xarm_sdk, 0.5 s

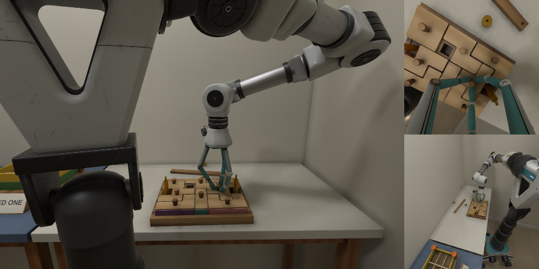R 248 -305 60, 3 -2 -100, -28 -96 1, 13, tips 0 -12 199, 11 6 200, -13 8 199. Base. Camera -301 -80 382, 93 -29 -24, -30 -95 -1
arm.set_servo_cartesian([248.5, -304.6, 60.0, 179.3, -2.1, -15.9])
arm.set_gripper_position(64)
arm.move_thumb(0.0, -12.0, 199.1)
arm.move_index(10.6, 6.3, 199.8)
arm.move_middle(-12.7, 7.6, 199.2)
base.move(0.0, 0.0, 0.0)

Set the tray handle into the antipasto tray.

arm.set_servo_cartesian([248.0, -304.3, 67.2, 179.3, -2.1, -15.9])
arm.set_gripper_position(254)
arm.move_thumb(0.0, -32.3, 199.2)
arm.move_index(28.4, 16.1, 199.8)
arm.move_middle(-29.1, 16.7, 199.2)
base.move(0.0, -0.1, 0.0)
